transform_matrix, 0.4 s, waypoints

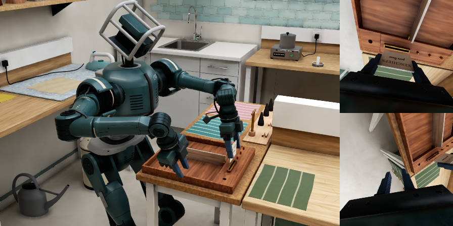R 524 -248 1004, 9 43 -90, -10 90 42, 29. L 562 17 988, 20 5 -98, -25 97 0, 79. Base. Camera 1212 -1123 1642, -60 71 -36, 76 65 0
right matrix: -0.992 -0.097 0.085 0.524 -0.051 0.903 0.427 -0.248 -0.118 0.419 -0.900 1.004; gripper: 0.029
left matrix: -0.947 -0.253 0.196 0.562 -0.247 0.967 0.052 0.017 -0.202 0.001 -0.979 0.988; gripper: 0.079
base: 0.000 0.000 0.000

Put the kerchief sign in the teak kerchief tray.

right matrix: -0.991 -0.098 0.089 0.524 -0.051 0.905 0.423 -0.248 -0.122 0.415 -0.902 1.004
left matrix: -0.948 -0.252 0.196 0.562 -0.247 0.968 0.048 0.015 -0.202 -0.003 -0.979 0.982; gripper: 0.069
